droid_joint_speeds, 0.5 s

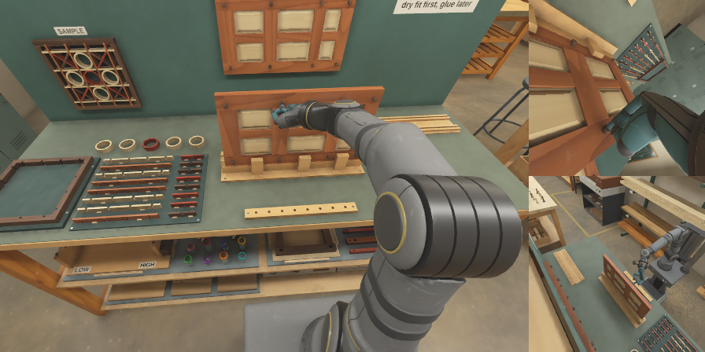R joints 21 6 15 108 84 40 145, 592 52 1130, 100 6 -7, -9 86 -50, 0, tips 17 37 67, 14 40 105, 5 37 62. Torso joints 523. Base. Head -5 48. Camera 18 152 1494, 67 -6 -74, -9 -100 0

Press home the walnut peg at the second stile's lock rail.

[-0.02, 0.12, 0.00, -0.14, -0.06, -0.02, 0.05, 1.00, 0.000, 0.000, 0.000, 0.000, 0.000, 0.000, 0.000, 0.000, 0.000, 0.000, -0.001, 0.000, 0.000, 0.00, 0.00]
